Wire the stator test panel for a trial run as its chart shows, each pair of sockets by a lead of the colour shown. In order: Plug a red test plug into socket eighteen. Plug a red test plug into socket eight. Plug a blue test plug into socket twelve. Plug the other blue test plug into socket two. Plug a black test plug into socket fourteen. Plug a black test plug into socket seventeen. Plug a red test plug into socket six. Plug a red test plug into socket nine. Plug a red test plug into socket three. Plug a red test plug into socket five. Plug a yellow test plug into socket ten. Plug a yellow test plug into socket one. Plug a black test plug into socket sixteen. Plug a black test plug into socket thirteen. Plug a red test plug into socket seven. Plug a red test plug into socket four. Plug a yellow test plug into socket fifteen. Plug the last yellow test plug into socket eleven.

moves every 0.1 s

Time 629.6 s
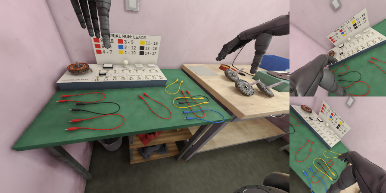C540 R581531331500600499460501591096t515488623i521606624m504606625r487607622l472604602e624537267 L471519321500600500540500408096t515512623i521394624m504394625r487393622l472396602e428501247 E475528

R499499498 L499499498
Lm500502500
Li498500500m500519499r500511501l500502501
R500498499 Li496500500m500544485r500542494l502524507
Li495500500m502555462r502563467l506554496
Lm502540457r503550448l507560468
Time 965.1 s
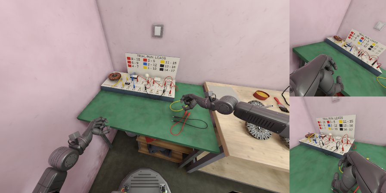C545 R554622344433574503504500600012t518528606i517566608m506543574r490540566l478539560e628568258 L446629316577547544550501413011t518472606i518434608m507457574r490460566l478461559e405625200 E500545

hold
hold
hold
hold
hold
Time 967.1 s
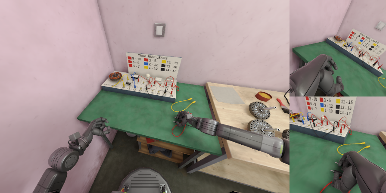C546 R552653333451587510521500598012t518528606i517566608m506543574r490540566l478539560e626584255 L448629314577547544549500413011t518472606i518434608m507457574r490460566l478461559e407624197 E500545

hold
hold
R498507500500501500500
R496513500500502500500
R497513500
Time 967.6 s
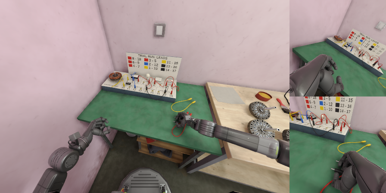C546 R551656333451587511523500597011t518528606i518566608m506543574r490540566l478539560e625586256 L448629314577547544549500413011t518472606i518434608m507457574r490460566l478461559e407624197 E500545

R499509500
R504507499
R507507498
R509507498
R507507498t500503500i500498501
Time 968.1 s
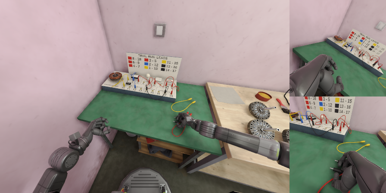C546 R553656333451586513523498597011t518528606i518565607m506543574r490540566l478539560e626586255 L448629314577547544549500413011t518472606i518434608m507457574r490460566l478461559e407625197 E500545

R505508499t500505500i500496501
hold
R502509499i500496501e500499502
Rt500502500i500496501e499499503
R501510498i499497501
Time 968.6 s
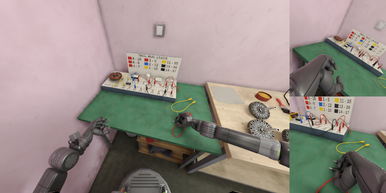C546 R554657333452586513523498597002t518534607i520557606m506543574r490540566l478539560e626585255 L448629314577547544549500413011t518472606i518434608m507457574r490460566l478461559e407625197 E500545

R501510498t500502500i499497501
Rt500500499i499502502
Rt500502498i499500501m500500499r500500499
Rt501506496i500497499m500500497r500500497l501500497
Rt501509495i501495498
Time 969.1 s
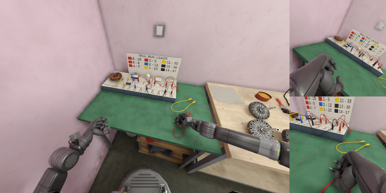C546 R554657333451586513523498597001t518533607i520554604m506543572r490540564l479539558e626585255 L448629315577547544549500413011t518472606i518434608m507457574r490460566l478461559e407625198 E500545

Rm500500497r500500497
R502506500t501506497i500499501m500500499r500500499
R502500500t499500500i499503503m500500501r500500501l500500501
R501493500t499498500i499505504m500500502r500500502
R501484501t499497500i499506503
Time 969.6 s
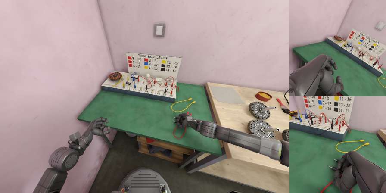C546 R554656332451587511523500597001t518533606i520554604m506543572r491540564l479539558e626585255 L448629314577547544549500413011t518472606i518434608m507457574r490460566l478461559e407625197 E500545

R500478501t500496500i499507502l500500501
R500481500t500495500i498509502m500500501r500500501l500500501
R499489500i498508502l500500501
R499496501t500498500i499505502m500500501r500500501l500500501
Rm500500501
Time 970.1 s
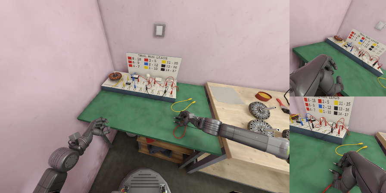C546 R554650332451587511523500597011t517528606i518565607m506543573r491540565l479539559e627581254 L448629314577547544549500413011t518472606i518434608m507457574r490460566l478461559e407624197 E500545

Ri500501501
hold
hold
R499504501498500500500
R498511502495500501500
R498516502493500502500
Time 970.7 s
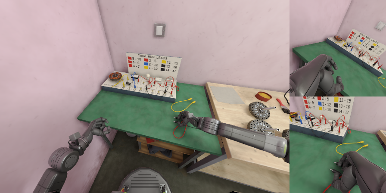C546 R554653332451587508523504597012t518528606i518565608m506543574r491540566l479539559e627582255 L448629314577547544549500413011t518472606i518434608m507457574r490460566l478461559e407624197 E500545

R498517502493500502500
R498514501495500501500
R499510501t500502500i500498500
R499510499t500505500i500496501
R499511498
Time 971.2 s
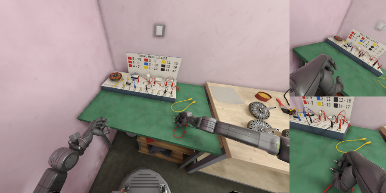C546 R554656334449586505523508597007t518531606i518562607m506543574r491540566l479539559e626583258 L448629314577547544549500413011t518472606i518434608m507457574r490460566l478461559e407625197 E500545

R499511498t500504500i500497501
R499512497i500497501
R499512497t500502500i500498502
R498513497t500502500i500498502
Rt500497500i500498502
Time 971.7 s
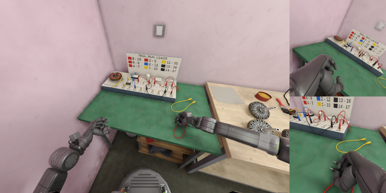C546 R554656334450586506523507597000t518535606i520554605m506543574r491540566l479539559e626584258 L448629315577547544549500413011t518472606i518434608m507457574r490460566l478461559e407625198 E500545

Ri499499503
Ri499499503
Ri499500503
Ri500500503
Ri500500504
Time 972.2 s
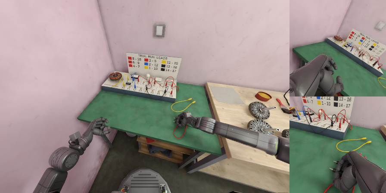C546 R553657333450586505523508597000t518531606i521546603m506543574r491540565l479539559e625584258 L448629315577547544549500413011t518472606i518434608m507457574r490460566l478461559e407625197 E500545

Rt500504499i499502504
Rt501509497i500499502m500500497r499501498l500500498
Rt501513495i501496500r500500497
Rt501513493i501495499m500500497r500500497l501500497
Rt501513493i501495499m500500497r500500497
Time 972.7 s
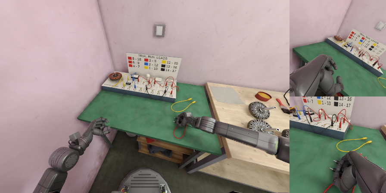C546 R553657333450586504523509597000t518533608i521545603m506543571r490540563l479539557e625584258 L448629315577547544549500413011t518472606i518434608m507457574r490460566l478461559e407625197 E500545

Ri501495499
R500504498t500510494i500499501m500500499r500500499
R500497498t500504497i499509504m500500502r500500502l500500502
R500494498498501500500t499498500i497517505m500501503
R499493498498501501500t499495500i497518504m500501503r500500502
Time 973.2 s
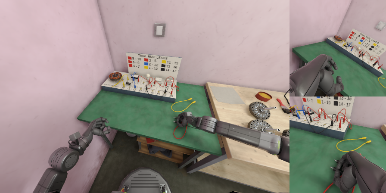C546 R553656332450586502523511597002t518534607i519557607m506544571r490540564l479539558e626583257 L448629314577547544549500413011t518472606i518434608m507457574r490460566l478461559e407625197 E500545

R499494497498501501500i498513501m500500502r500500502l500500502
R499497498t500497499i499505500m500500502r500500502
hold
R499499500i500499500m500500501
hold
hold
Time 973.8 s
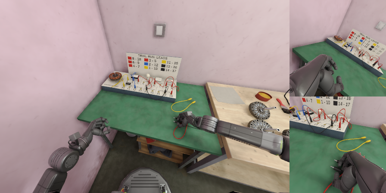C546 R553654331449586502524512596010t517529606i518565608m506544574r490540566l479539559e626582257 L448629314577547544549500413011t518472606i518434608m507457574r490460566l478461559e407624197 E500545

R500500501
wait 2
R500498499501502500500t500495500i500505500
R500496497502504499500t499490501i499510500
R500494496502504500500t498486504i498514503
R500494496t497484510i498516511
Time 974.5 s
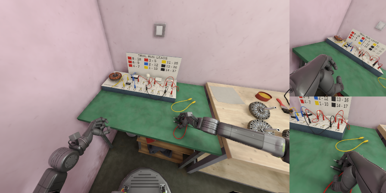C546 R553653330449586505528510596024t516520608i517574609m506544574r490540566l479539559e627582255 L448629314577547544549500413011t518472606i518434608m507457574r490460566l478461559e407624197 E500545

R500495496t498485515i498515517
R500496496t500488513
R500497496t502494507i500505506
R500497497i501503501
R500496497t501500501i500501500
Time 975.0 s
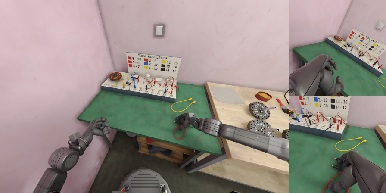C546 R553651328449586506528510595049t516504624i515590626m506544574r490540566l479539559e628581253 L448629314577547544549500413011t518472606i518434608m507457574r490460566l478461559e407624197 E500545

R500496496t500499500
R500497496t499499500
R500497496
Rt499500500
hold
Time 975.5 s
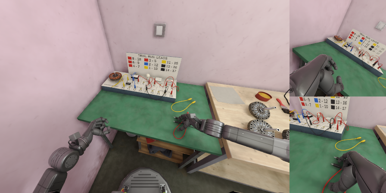C546 R554650325449586506528510595050t516503624i515591625m506544574r490540566l479539559e628579252 L448629314577547544549500413011t518472606i518434608m507457574r490460566l478461559e407624197 E500545

hold
R500504500499500499500
R500508499
R500509499
R501507501e500499503
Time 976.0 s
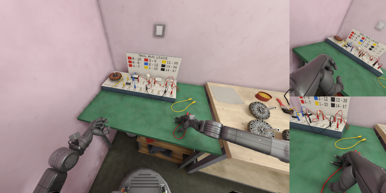C546 R554652325450586505528511595049t515503624i515591625m506544574r490540566l479539559e628580252 L448629314577547544549500413011t518472606i518434608m507457574r490460566l478461559e407624197 E500545

R502503505e500498504
R503500509
R504500513
R504500515i500501500
R504500514
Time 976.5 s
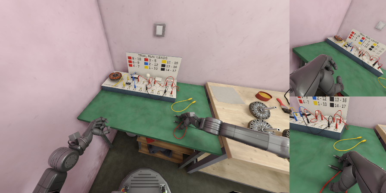C546 R556652330450586505528510595049t515503624i515590626m506544574r490540566l479539559e628580254 L448629314577547544549500413011t518472606i518434608m507457574r490460566l478461559e407625197 E500545

R502500510
R500496504
R498492500t500501499i500498497
R495489501t500505494i500492488
R493490503t501511486i501488483
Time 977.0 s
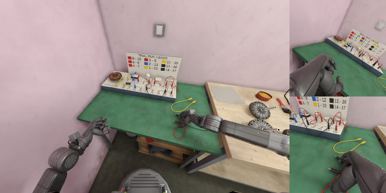C546 R555650331450586505528511595041t515507621i515583618m506544574r490540566l479539559e627579255 L448629314577547544549500413011t518472606i518434608m507457574r490460566l478461559e407625197 E500545

R494494504t500511484i501490486
Rt501510488i502491493
Rt501511495i501490499
R499501501t501510498i501495500
R499502501t501508499i501495500
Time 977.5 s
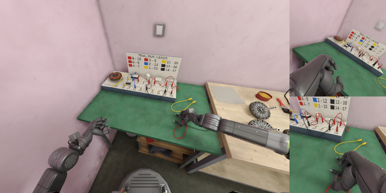C546 R554649332450586505528511595017t517525607i517569608m506544574r490540566l479539559e627579256 L448629314577547544549500413011t518472606i518434608m507457574r490460566l478461559e407624197 E500545

R499503501t499497499i500499499
R500504501t499498499i500496498m500500499r500500498l500500499
R500505500t500498500i500498500m500500501r500499500l501500500
R500505500t501503501r500500501
R499505501t501504501m500500501r500500501l500500501
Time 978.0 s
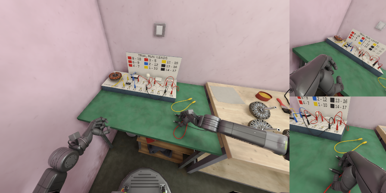C546 R554651332450586505528511595015t517525607i517566607m506544574r490540566l479539559e627580256 L448629314577547544549500413011t518472606i518434608m507457574r490460566l478461559e407624197 E500545

R499504501t500501500
R499504501t500503499i501495499m500500498r500500499l500500499
Rt500501500i500499500m499500500r499500500l501500500
Rt500502499i500498499m499500500r500500499
Rt500501500i499502500m500500501r500500501
hold
Rt500500501
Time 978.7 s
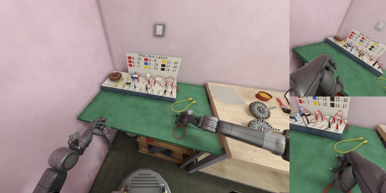C546 R554653332450586505528511595011t517529606i518565607m506544574r490540566l479539560e626581256 L448629314577547544549500413011t518472606i518434608m507457574r490460566l478461559e407624197 E500545

R499503501i500501501
R498510502
R497514502500501500500
R498512501
R500508501t500505500i500495500
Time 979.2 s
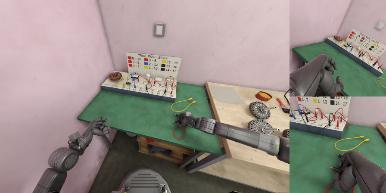C546 R554657332450586506529510595011t517529607i518566608m506544574r490540566l479539560e625584257 L448629314577547544549500413011t518472606i518434608m507457574r490460566l478461559e407624197 E500545

R500505501
Ri501495500
R500504501i501495500 L500500501
R500505501i501495500
R500505500499500501500t500502500i500495500
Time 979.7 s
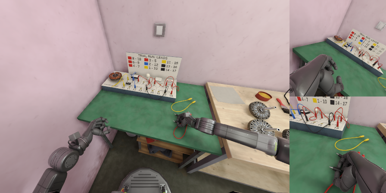C546 R554658333450587507529509595003t517533607i519558608m506544574r490540566l479539560e625585258 L448629314577547544549500413011t518472606i518434608m507457574r490460566l478461559e407625197 E500545

Rt501498500i500497500
Rt501503498i500496498m500500499r500501499l500500499
Rt501507496i501493496m500500497r500500497l500500497
Rt501511495i502491495
Rm500500497r500500497l501500497
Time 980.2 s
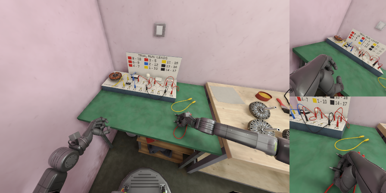C546 R554658333450587507529509595000t518534606i519556608m506544572r490540564l479539557e625585257 L448629314577547544549500413011t518472606i518434608m507457574r490460566l478461559e407625197 E500545

Ri502491495m500500497r500500497
R499499498m500500497l501500498
R498494498t501510495m500500497r500500497l500500498
R494488500
R489483502500500500500t501508496m500500497r500501497l500500498
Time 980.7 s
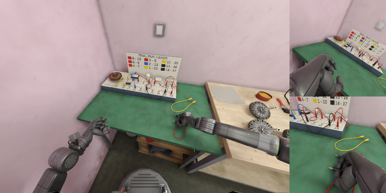C546 R553656332450586506529510595000t518535606i520556608m506544567r490540560l479539554e625584257 L448629314577547544549500413011t518472606i518434608m507457574r490460566l478461559e407624197 E500545

R479482504499497495500t501505498i500494497m500500497r500501497l500501498
R468483506497493488500i500495497m500500497e485503531
R457485509496490482500t500504498m500501498r500501499l500501499e473506548
R449487511496487477500t500505498l500501499e460508559
R446488512497486474500t501506497i501493496r500501499e448508564
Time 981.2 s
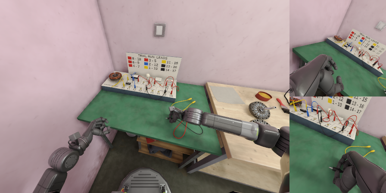C546 R537649335470595497519509598001t517535606i519556608m506545563r490541557l478541552e615586274 L448629314577547544549500413011t518472606i518434608m507457574r490460566l478461559e407625197 E500545

R446487514498486473500t501505498i501494497m500500499r500501499l500501499e440502563
R448486519499486473500i500495498r500501499e433497559
R452484524500486473500r499501499e430488553
R460483532502486474500m500500501
R471481541503486474500i501494497
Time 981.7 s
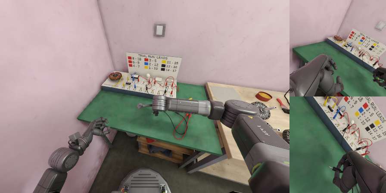C546 R515642345516598494498507600001t518535606i518556609m506545563r490542556l478542551e584583302 L448629314577547544549500413011t518472606i518434608m507457574r490460566l478461559e408625196 E500545

R484480547504486474500t500505498
R495480551505486474500t500506497i501494496r500501500
R505482552507485475500t500507497i501493496m500500499e468477512
R512483552508485475500t501508496i502492495e475479508
R517485550509485476500t501509496i502491495e480484506
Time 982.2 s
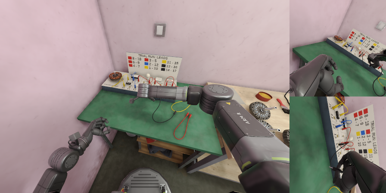C546 R515632370557582510476504597001t517535606i519556608m506545563r490543556l478542551e564572310 L448629314577547544549500413011t518472606i518434608m507457574r490460566l478461559e408624196 E500545

R520487549511485476500t501510495i502490494e487489503
R524490546512485477500e492494502
R526494542512486478500
R525503531511488481500
R520512521509490486500
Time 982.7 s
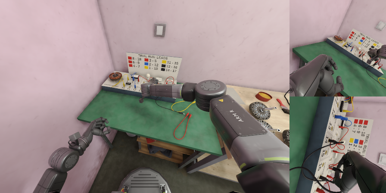C546 R526627393578550538456501590000t518535606i519555608m506545563r490543556l478542551e559570311 L448629314577547544549500413011t518472606i518434608m507457574r490460566l478461559e408624196 E500545

R513516511506493492500
R507513504t500507497i502493496
R503508500t500504498i501495497
R502504499
Rm500500501
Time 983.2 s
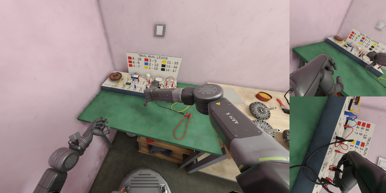C546 R529632396578543545450500587001t517534606i519555608m506545563r490543556l478542551e559574310 L448629314577547544549500413011t518472606i518434608m507457574r490460566l478461559e408624196 E500545

R501500500
R501500500
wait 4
R502499498
R503499498
hold
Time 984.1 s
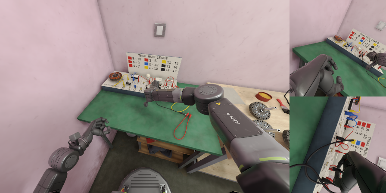C546 R530632396578543545450500587001t517534606i519555608m506545563r490543556l478542551e560574310 L448629314577547544549500413011t518472606i518434608m507457574r490460566l478461559e408624196 E500545

hold
hold
R499503502499500501500
R498506503499500503500
R499509502
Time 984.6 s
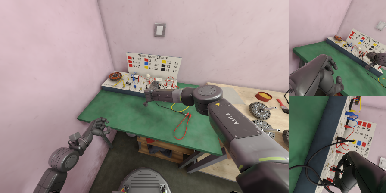C546 R529634397578545544451499587001t517534606i519555608m506545563r490543556l478542551e559575310 L448629314577547544549500413011t518472606i518434608m507457574r490460566l478461559e408624196 E500545

R500508501
R500506500
R500503499
R501503499t500505498i501494496
Rt500506497i502493495
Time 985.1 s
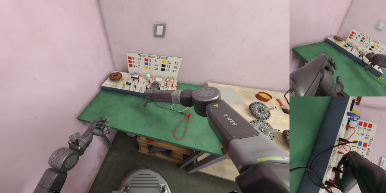C546 R529636397577545545450499587001t517534606i519556608m506545563r490543556l478542551e558576310 L448629314577547544549500413011t518472606i518434608m507457574r490460566l478461559e408624196 E500545

Rt500507497i502492495m500500499
Rt500508497i502491495
Rt500509496i501490494
R501501499t501516492i502484490m500500501l501500501
R501503499t504523485i505478482r500500501
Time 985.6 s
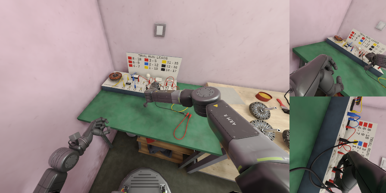C546 R529636397577545545450499587000t516535606i519556609m506545563r490543556l478542551e558577310 L448629314577547544549500413011t518472606i518434608m507457574r490460566l478461559e408624196 E500545

R502505499t504524484i506476481
R502509498t505524484i506475480r500500499
R502513498m500500499l500500499
R502516498i506475479
R502518496t505523484e496506499
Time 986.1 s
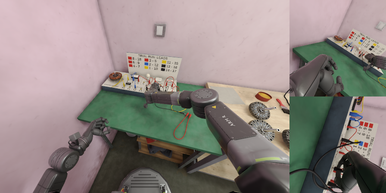C546 R530639397577544545451498587000t514537606i518557609m506545563r490543556l478542551e558579310 L448629314577547544549500413011t518472606i518434608m507457574r490460566l478461559e408624197 E500545

R503521495t506523483i506476480
R503521496
R504522495
R504522496
R503521496
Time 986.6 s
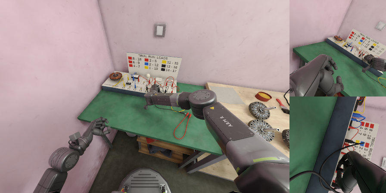C546 R530641397577544545451497587000t513538604i518558609m506545563r490543556l478542551e557580310 L448629314577547544549500413011t518472606i518434608m507457574r490460566l478461559e408625197 E500545

Rt508521486
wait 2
R501506499
R500497501t507517490i505479486
R500495502t502506497i502492496
Rt499500499i500501500
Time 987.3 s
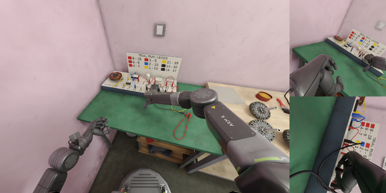C546 R529640396577546545450499587000t514537605i519557609m506545563r490543556l478542551e557579309 L448629314577547544549500413011t518472606i518434608m507457574r490460566l478461559e408625196 E500545

Rt498500499
Rt498499499i499503500
Rt499498500i499503500
Rt499495501i499506499m500500502r500499501l500499501
Rt503494502i500504499m500499506r500499502
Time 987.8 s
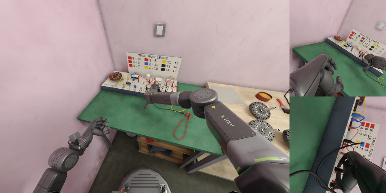C546 R529640397577545545450499587007t513532605i518564609m506544564r490542556l478541551e557578310 L448629314577547544549500413011t518472606i518434608m507457574r490460566l478461559e407624196 E500545

Rt504495501i500501499r500498506l501498505
Rt504499501m500500506r500499504l501499503
R500499499t502498500i500502500m500500506r500498504l501499506
R496497497r500498503
R492492494499500501500m500500503r500499503l500499504
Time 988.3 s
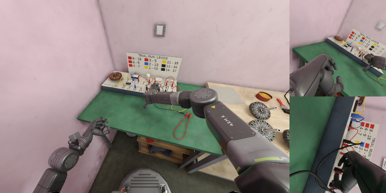C546 R528639396577545545450499587012t517528606i518566608m506543573r490539563l479539558e557578310 L448629314577547544549500413011t518472606i518434608m507457574r490460566l478461559e407624196 E500545

R486485488497502506500t500497500i499503499r500500502l500500502
R485478484494504512500
R489473479490506518500t499495500i499505500r500501501
R497471475488508523500t500497500i500503500r500501501e530476501
R507473472487509526500t499494500i499506500r500501501
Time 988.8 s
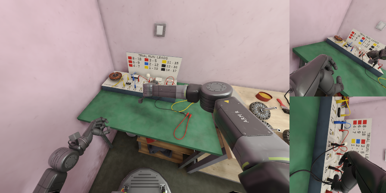C546 R523629386565570530458499591020t517523606i517571608m506544574r490540565l478539560e564571310 L448629314577547544549500413011t518472606i518434608m507457574r490460566l478461559e408624196 E500545

R515477470488509527500t500497500i500502500
R521482470489509527500t499494501i499506500
R525485470489509528500t500498500i500502500
R527488469490509529500t499495502i499506502
R528490470491509529500t500499500i500501500e556501470
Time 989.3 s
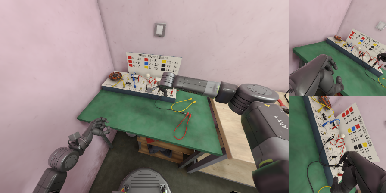C546 R531622370527596509473499596030t516516607i516578609m506544574r490540566l478539560e590567303 L448629314577547544549500413011t518472606i518434608m507457574r490460566l478461559e407624196 E500545

R529492470492509528500
R529494471492509528500t500502499i500498499
R529496470493509529500t500503499i500498499
R529497471495508529500t500509498i501491497m500500498r500500498l500500498
R530498471496508529500t501504500i501495500m500500501r500500501l501500500
